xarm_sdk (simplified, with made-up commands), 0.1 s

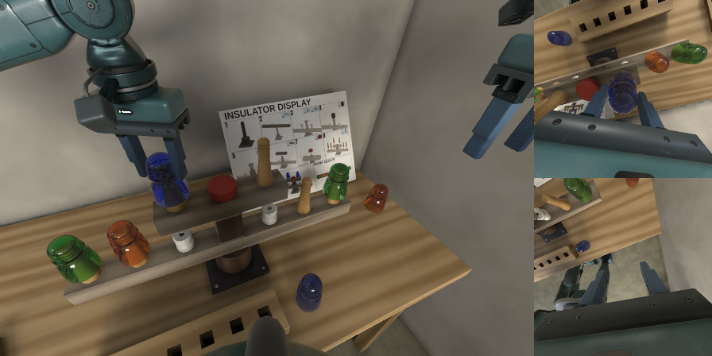R 372 -298 376, 1 0 -100, 24 -97 0, 59. L 400 164 312, 2 -1 -100, 13 99 0, 50. Base. Head 0 40. Camera 115 0 535, 76 0 -64, 0 -100 0
right.set_servo_cartesian([371.9, -297.8, 376.2, 180.0, -0.5, 14.1])
right.set_gripper_position(456)
left.set_servo_cartesian([400.3, 163.5, 312.2, -179.8, 0.9, 172.6])
left.set_gripper_position(387)
base.move(0.0, 0.0, 0.0)
head.move(0.0, 40.1)

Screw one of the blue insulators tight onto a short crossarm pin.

right.set_servo_cartesian([371.5, -297.6, 376.4, 180.0, -0.5, 14.1])
left.set_servo_cartesian([399.3, 163.9, 312.6, -180.1, 0.9, 172.3])
left.set_gripper_position(454)
head.move(0.2, 40.2)
